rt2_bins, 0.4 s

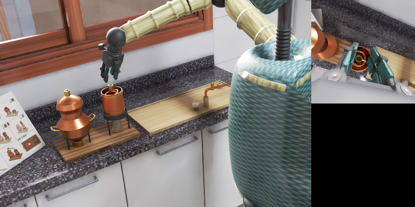R 887 -29 1230, 50 -10 -86, -24 -97 -2, 38. Base. Camera -417 1027 1896, 62 -64 -45, -74 -66 -9

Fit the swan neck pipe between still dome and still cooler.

0 99 73 128 112 133 158 156 128 128 128
